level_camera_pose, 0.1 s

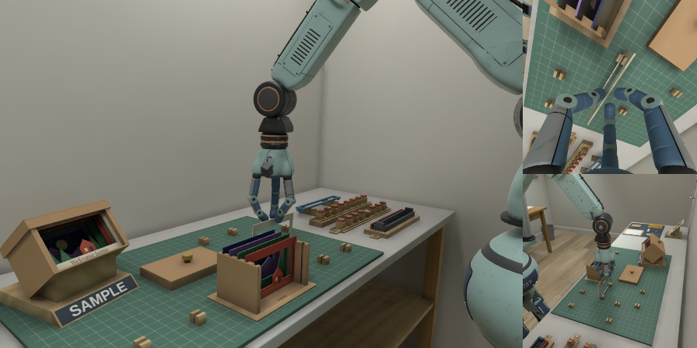R 29 243 853, 0 100 0, -76 0 65, 17, tips 0 -16 147, 14 8 147, -15 9 147. Base. Camera 349, 0 17 98, 100 -2 0
R507561463500600500424500565017t500500500i500500500m500500500 B500500500

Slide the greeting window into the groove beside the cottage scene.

R507561463500600500424500565008t500505500i495497500m504498500
